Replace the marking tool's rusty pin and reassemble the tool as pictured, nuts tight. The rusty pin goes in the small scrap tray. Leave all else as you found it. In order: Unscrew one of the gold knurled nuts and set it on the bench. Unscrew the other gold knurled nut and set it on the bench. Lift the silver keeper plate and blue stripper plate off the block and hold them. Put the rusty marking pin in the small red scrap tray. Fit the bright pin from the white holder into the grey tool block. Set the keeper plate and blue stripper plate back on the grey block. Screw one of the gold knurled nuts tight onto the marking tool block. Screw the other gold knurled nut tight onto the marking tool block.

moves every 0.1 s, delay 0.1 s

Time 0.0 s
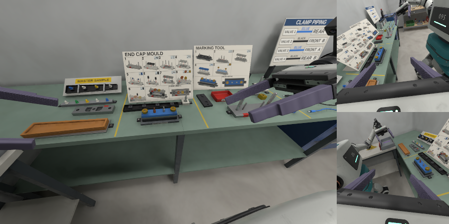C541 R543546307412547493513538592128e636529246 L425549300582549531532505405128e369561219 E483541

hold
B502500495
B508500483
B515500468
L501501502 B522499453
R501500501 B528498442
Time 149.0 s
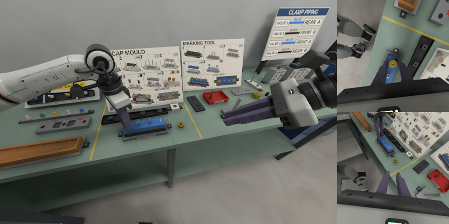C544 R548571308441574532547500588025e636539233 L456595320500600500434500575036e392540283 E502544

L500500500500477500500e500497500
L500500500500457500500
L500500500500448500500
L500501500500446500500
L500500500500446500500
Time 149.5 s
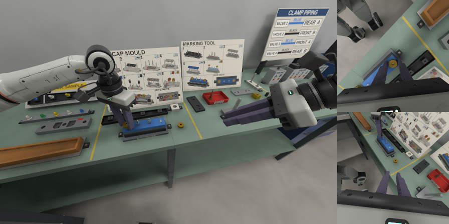C544 R548571308441574532547500588025e636539232 L456595320500600500402500520036e392540283 E502544

L500500500500446500500
L500500500500446500500e499496500
L500500500500446500500
L500499500500446500500
L500500500500446500500
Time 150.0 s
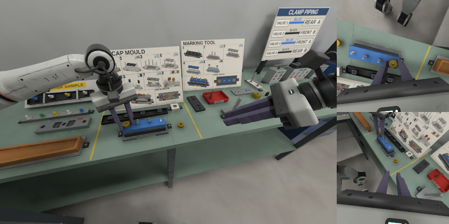C544 R548571308441574532547500588025e636539233 L456594320500600500432500426036e392538283 E502544

L500500500500446500500
R500500500 L500500500500446500500
L500500500500446500500
L500500500500446500500
L500500500501446500500
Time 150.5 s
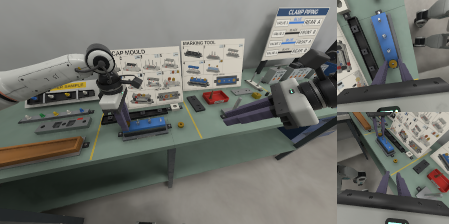C544 R548570308441574532547500588025e636539233 L456594320500600500528500404036e392539283 E502544

L500500500501446500500
L500500500500446500500e499496500
L500500500500446500500
L500500500500446500500
L500501500500446500500
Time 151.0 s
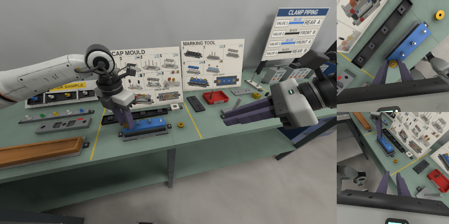C544 R548571308441574532547500588025e636539232 L456595320500600500597500475036e392538283 E502544

L500500500500446500500
L500500500500446500500
L500500500500446500500
L500500500500446500500
L500500500500446500500
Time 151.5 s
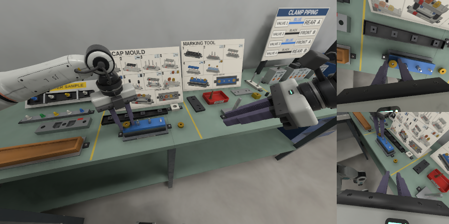C544 R548571308441574532547500588025e636539232 L456595321500600500572500570036e392539283 E502544

L500500500500446500500e500497501
L500500500500446500500
L500500500500450500500
L500500500500469500500
hold
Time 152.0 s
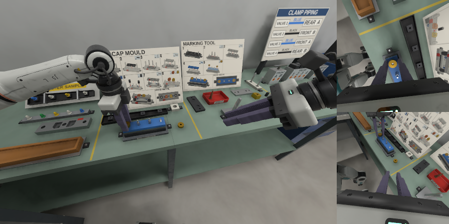C544 R548571308441574532547500588025e636539232 L456595321500600500484500599036e392538283 E502544

hold
L500500500500500500480
hold
hold
hold
hold
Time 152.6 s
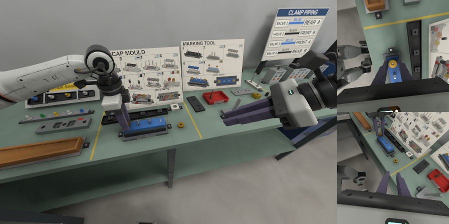C544 R548571308441574532547500588025e636539232 L456595320500600500480500598027e392538283 E502544

L500500500
L500500500500504500500
L500500500500523500500
L500500500500544500500
L500500500500553500500
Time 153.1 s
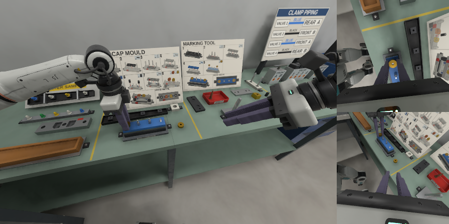C544 R548571308441574532547500588025e636539232 L456595320500600500515500599027e392539283 E502544

L500500500500554500500
L500500500500554500500e499498500
L500500500500555500500
L500500500500555500500
L500500500500555500500
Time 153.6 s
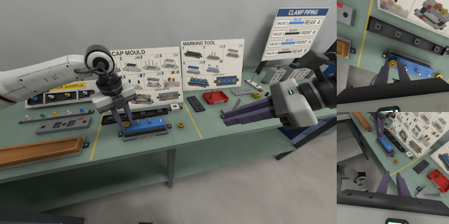C544 R548571308441574532547500588025e636539232 L456595320500600500588500547027e392539283 E502544

L500500500500555500500
L500500500500554500500
L500500500500554500500
L500500500500555500500e500496501
L500500500500555500500
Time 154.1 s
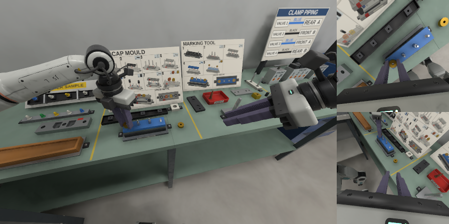C544 R548571308441574532547500588025e636539232 L456595320500600500586500448027e392539283 E502544

L500500500500555500500
L500500500500555500500
L500500500500554500500
L500500500500554500500
L500500500500555500500
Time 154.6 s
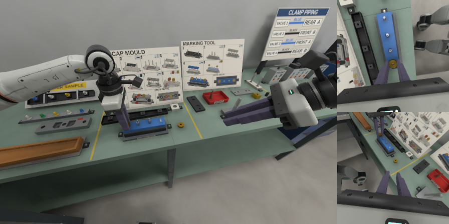C544 R548571308441574532547500588025e636539232 L456595320500600500499500400027e392539283 E502544

L500500500500555500500
L500500500500555500500
L500500500500555500500
L500500500500555500500e500499500
L500500500500555500500
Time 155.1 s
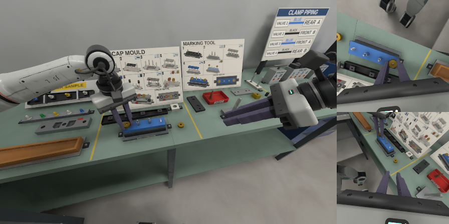C544 R548571308441574532547500588025e636539232 L456595320500600500413500450027e392540283 E502544

L500500500500551500500
L500500500500533500500
L500500499500514500500
hold
hold
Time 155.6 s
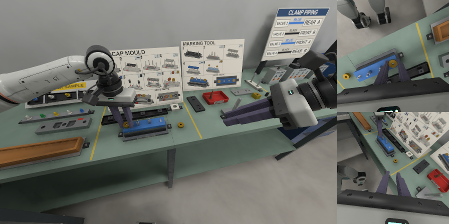C544 R548571308441574532547500588025e636539232 L456595320500600500400500506028e392540283 E502544

L500500500500521500500
L500500500500540500500
L500500500500547500500
L500500500500544500500e501496501
L500500500500527500500
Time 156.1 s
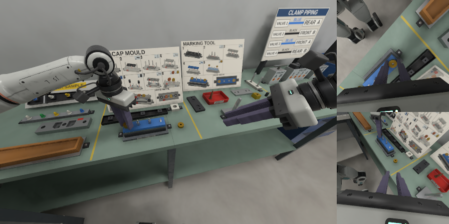C544 R548571308441574532547500588025e636540232 L456595321500600500423500563028e392540283 E502544

L500500500500510500500
hold
hold
L500500500500502500516
hold
hold
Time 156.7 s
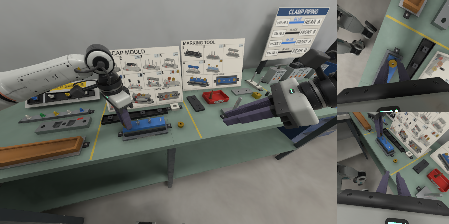C544 R548571308441574532547500588025e636539233 L456595320500600500428500569028e392539283 E502544

hold
L500498500
L500488500
L502477500500498500506
L512473502500491500500
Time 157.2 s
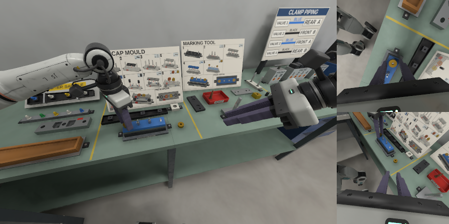C544 R548571308441574532547500588025e636539233 L456591320500600500429500570050e393537283 E502544

L523476504500483501500
L534486506500476500500e529480517
L541495507500470500500e533481517
L544499508500468500500
L545501508500468500500
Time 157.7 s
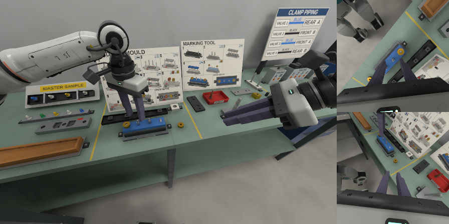C544 R548571308441574532547500588025e636540233 L475583324500600500404500529049e409529292 E502544

L545501508500468500500
L545500507501467499500
L545500507501467499500
L544500508501468500500
L543502508501468500500
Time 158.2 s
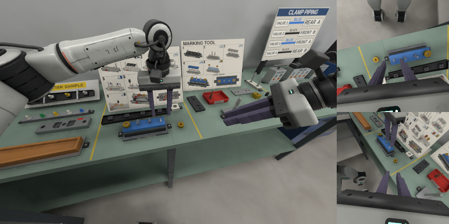C544 R548571308441574532547500588025e636539233 L498583327499600499403499474049e433527298 E502544

L540505507501468499500
L531513506501468499500
L522521504501470499500
L511523502501476500500
L503520501500484500500
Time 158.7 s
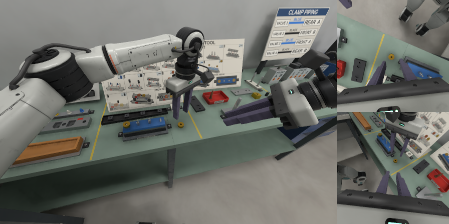C544 R548571308441574532547500588025e636539233 L515590330499600500434499425049e448530298 E502544

L500512500500492499500
L500505500501497499500
hold
L500500500500500500500
hold
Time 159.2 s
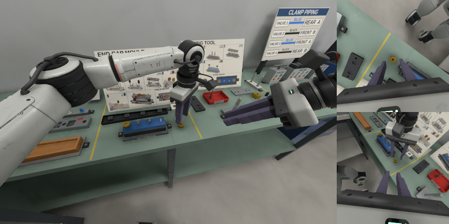C544 R548571308441574532547500588025e636539232 L515594330500600500443500418049e447531298 E502544

hold
L500510500
L499520500
L499522501
L500520501
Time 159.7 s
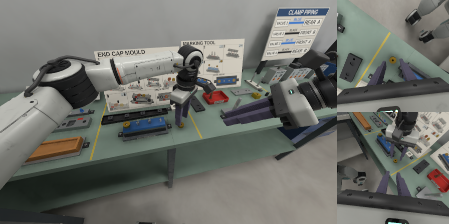C544 R548571308441574532547500588025e636539233 L515600330500600500443500418049e447535299 E502544

L500518500
L500516499
L500509500
hold
hold
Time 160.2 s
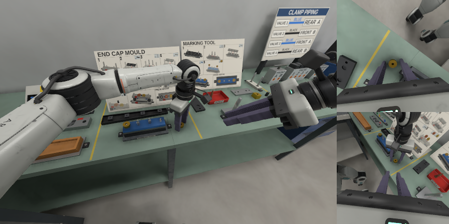C544 R548571308441574532547500588025e636539232 L515607331500600500443500418049e447538299 E502544

L500500500500500500467
hold
hold
hold
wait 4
L500487500
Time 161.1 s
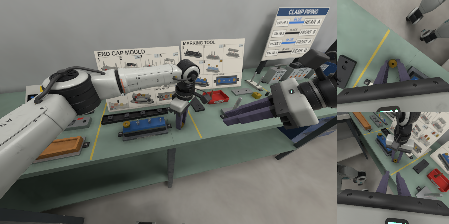C544 R548571308441574532547500588025e636539232 L515607331500600500443500418029e447538299 E502544

L500474500
L500463500500499500500
L498459499500496500500
L495467499500490500500
L491478499500483500500
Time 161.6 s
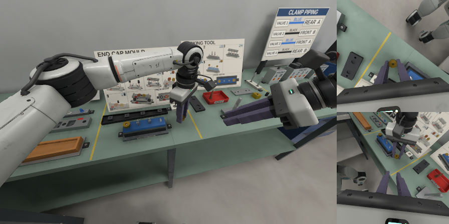C544 R548571308441574532547500588025e636539232 L514591330500600500447500415029e446529298 E502544

L487487499500476500500
L485492499499471500500
L484496498499469500500
L484498498500468500500
L484499499500468501500
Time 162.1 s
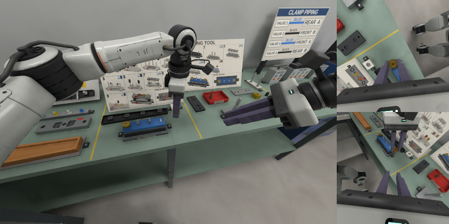C544 R548571308441574532547500588025e636539232 L507586330500600500495500400029e438527298 E502544

L485500499500468501500
L485500498500469500500
L484500498500469500500
L484500498499468500500
L484501498499468500500
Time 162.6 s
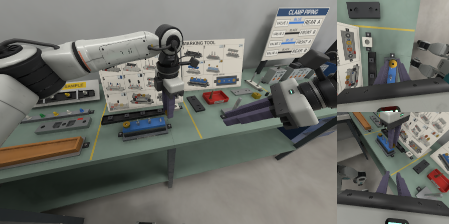C544 R548571308441574532547500588025e636539232 L498586329500600500553500415029e429526297 E502544

L485502498500470500500
L487504499500474501500
L491509499500483501500
L496512499500491500500
L498509500e498500500
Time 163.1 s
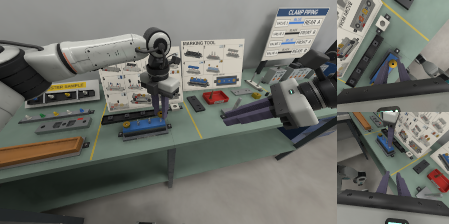C544 R548571308441574532547500588025e636539233 L492589328500600500585500447029e424527297 E502544

L499503501500499500500
L500500500
hold
hold
hold
L500503500
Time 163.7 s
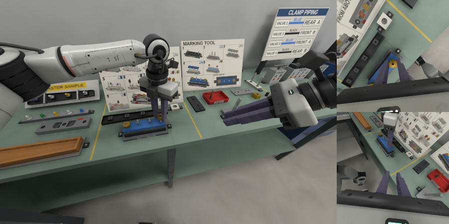C544 R548571308441574532547500588025e636539232 L491591328500600500586500449029e423527296 E502544

L500506500
L500506500
L500505500
L500505500
L500505500
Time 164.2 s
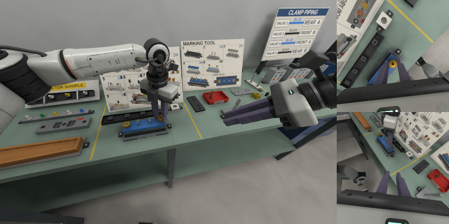C544 R548571308441574532547500588025e636539232 L491594328500600500586500449029e423528297 E502544

L500503500
hold
hold
hold
L500502500500503500500
L500502500500522500500
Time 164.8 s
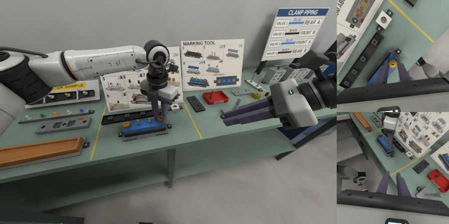C544 R548571308441574532547500588025e636539233 L491594328500600500582500443029e423529297 E502544

L500502500500542500500
L500502500500550500500
L500501500500552500500
L500501500500553500500
L500501500500552500500
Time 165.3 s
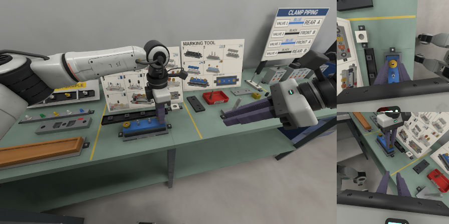C544 R548571308441574532547500588025e636539232 L491594328500600500512500401029e423530297 E502544

L500501500500552500500
L500501500500552500500
L500501500500552500500
L500501500499552500500
L500501500499552500500
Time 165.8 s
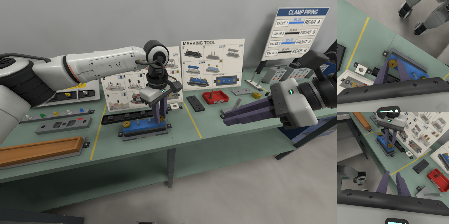C544 R548571308441574532547500588025e636539232 L491594328500600500418500443029e423532297 E502544

L500501500500551500500
L500501500500551500500
L500501500500552500500
L500500500500552500500
L500500500500552500500
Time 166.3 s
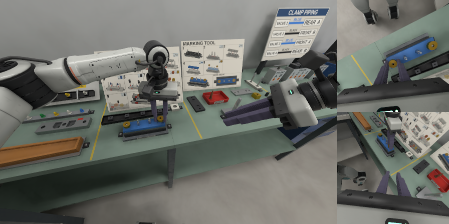C544 R548571308441574532547500588025e636539232 L491594328500600500404500528029e423533297 E502544

L500500500500552500500
L500500500500548500500
L500500500500530500500
hold
hold
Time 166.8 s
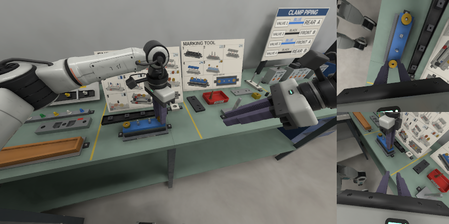C544 R548571308441574532547500588025e636539232 L491594328500600500441500581029e423534297 E502544

hold
L500500500500500500510
L500500500500500500508
hold
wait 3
L500500500500488500500e501495500
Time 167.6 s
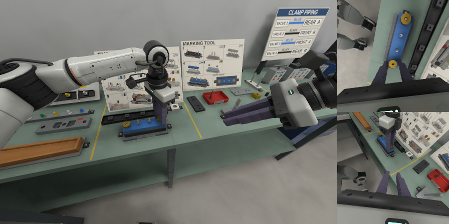C544 R548571308441574532547500588025e636539232 L491594328500600500441500581037e423534297 E502544

L500500500500466500500
L500500500500451500500
L500500500500447500500
L500500500500446500500
L500500500500446500500
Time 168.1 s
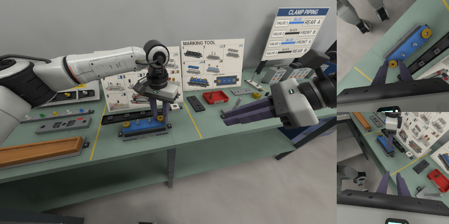C544 R548571308441574532547500588025e636539233 L491594328500600500402500519037e423532297 E502544

L500500500500446500500
L500500500500446500500
L500500500500446500500
L500500500500446500500
L500500500500446500500
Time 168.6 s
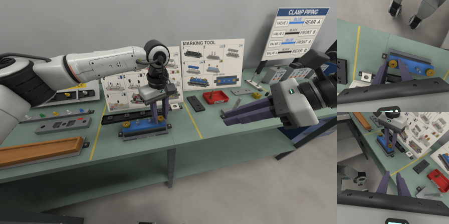C544 R548571308441574532547500588025e636539233 L491594328500600500433500426037e423531297 E502544

L500500500500446500500
L500500500500446500500
L500500500500446500500
L500500500501446500500
L500500500501446500500e498495499
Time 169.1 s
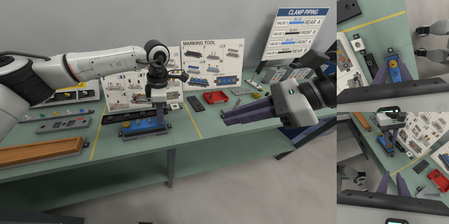C544 R548571308441574532547500588025e636539233 L491594328500600500529500404037e423530297 E502544

L500500500500446500500
L500500500500446500500
L500500500500446500500
L500500500500446500500
L500500500500446500500
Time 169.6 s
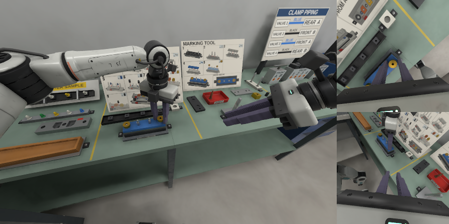C544 R548571308441574532547500588025e636539232 L491594328500600500597500475037e423529297 E502544

L500500500500446500500
L500500500500446500500e500493499
L500500500500446500500
L500500500500446501500
L500500499500446501500
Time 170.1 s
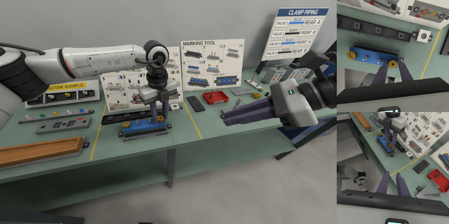C544 R548571308441574532547500588025e636539232 L491594328500600500571500570037e423526296 E502544

L500500500500446500500
L500500500500446500500
L500500500500458500500
L500500500500480500500
hold
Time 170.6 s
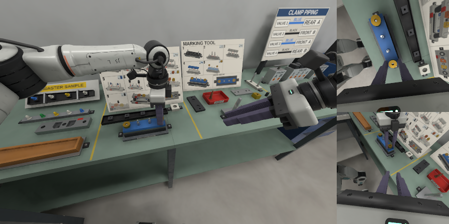C544 R548571308441574532547500588025e636539232 L491594328500600500490500600037e423524296 E502544

hold
L500500500500501500480
hold
hold
hold
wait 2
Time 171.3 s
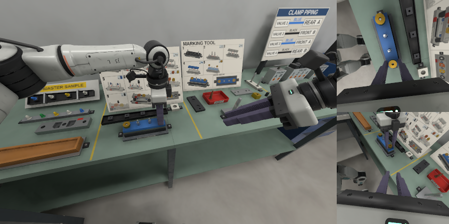C544 R548571308441574532547500588025e636539232 L491594328500600500490500599037e423524296 E502544

hold
hold
hold
hold
L500500500500512500500
L500500500500534500500
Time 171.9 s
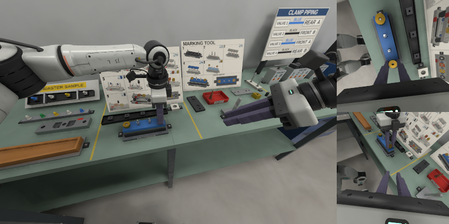C544 R548571308441574532547500588025e636539232 L491594328500600500497500600028e423525296 E502544

L500500500500549500500
L500500500500553500500
L500500500500554500500
L500500500500554500500
L500500500500554500500
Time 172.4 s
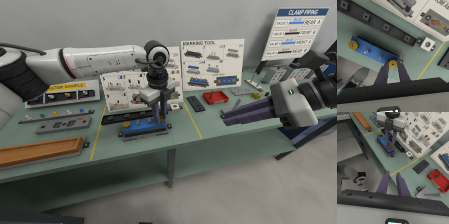C544 R548571308441574532547500588025e636539232 L491594328500600500587500549028e423527297 E502544

L500500500500554500500
L500500500500554500500
L500500500500554500500
L500500500500554500500
L500500500499554500500
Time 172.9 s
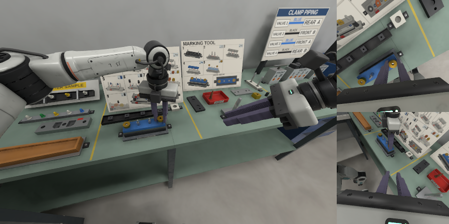C544 R548571308441574532547500588025e636539232 L491594328500600500592500460028e423529297 E502544

L500500500499554500500
L500500500500554500500e500500500
L500500500500554499500
L500500500500554500500
L500500500500554500500
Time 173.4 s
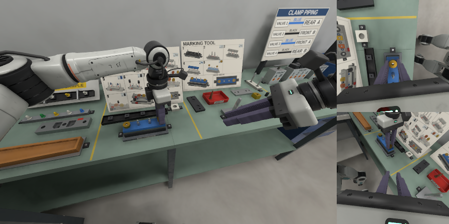C544 R548571308441574532547500588025e636539232 L491594328500600500503500400028e423531297 E502544

L500500500499554500500
L500500500500554500500
L500500500500554500500
L500500500500554500500
L500500500500555500500
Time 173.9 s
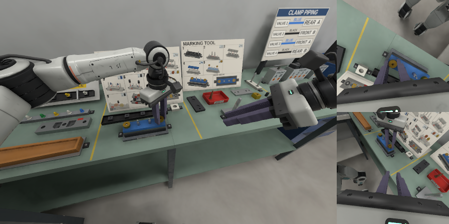C544 R548571308441574532547500588025e636539232 L491594328500600500422500437028e423532297 E502544

L500500500500555500500
L500500500500554500500
L500500500500554500500
L500500500500554500500
L500500500500554500500
